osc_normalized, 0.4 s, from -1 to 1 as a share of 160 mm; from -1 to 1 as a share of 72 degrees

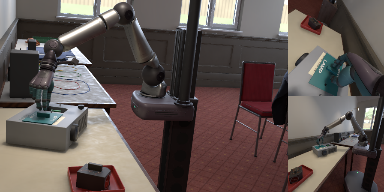R 554 330 143, -1 0 -100, 31 95 0, 28, tips 15 26 124, 24 68 125, 6 69 125, -10 40 66, -21 39 59. Camera 473 1743 539, -20 -95 -23, -98 19 9

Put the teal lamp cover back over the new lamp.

[0.015, 0.041, -0.012, 0.000, 0.000, 0.000, 0.42, 0.002, -0.011, 0.001, 0.000, 0.000, 0.000, 0.000, -0.013, -0.001, 0.000, 0.000, 0.000, 0.000, 0.000, 0.000]
